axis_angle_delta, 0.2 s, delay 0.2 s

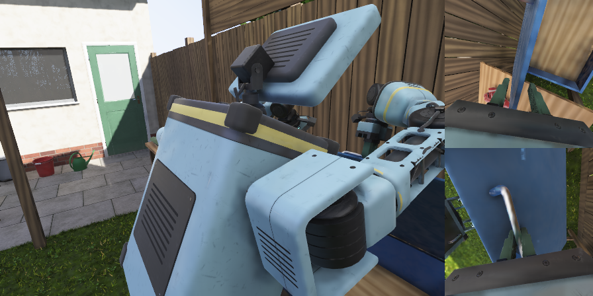R 534 -19 479, -25 0 -97, 97 -1 -25, 12. L 490 204 479, 50 -1 -87, -87 1 -50, 40. Base. Camera -224 -472 776, 45 85 -28, 87 -48 -6

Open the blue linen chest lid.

right position: 0.1 0.1 0.0; rotation: -0.31 -0.92 0.24 0.2; gripper: 0.0
left position: 0.2 0.0 0.0; gripper: 2.6
base: 0.0 0.0 0.0
